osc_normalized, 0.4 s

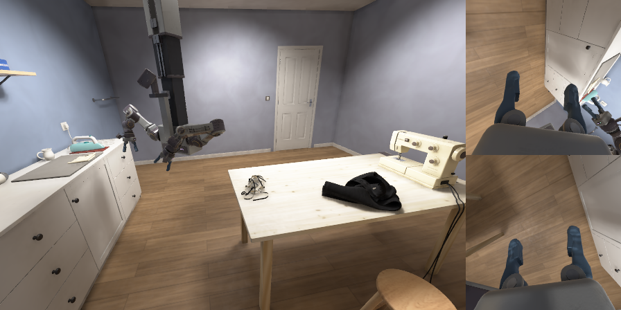R 307 -189 271, 24 13 -96, 47 -88 0, 72. L 357 177 242, 20 -55 -81, 27 -77 58, 72. Base. Camera 1031 1044 675, -81 -46 -36, -48 88 -4

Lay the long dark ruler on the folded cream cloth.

[0.000, 0.000, 0.000, 0.000, 0.000, 0.000, -1.00, 0.000, 0.000, 0.000, 0.000, 0.000, 0.000, -1.00, -0.449, 0.671, 0.234]
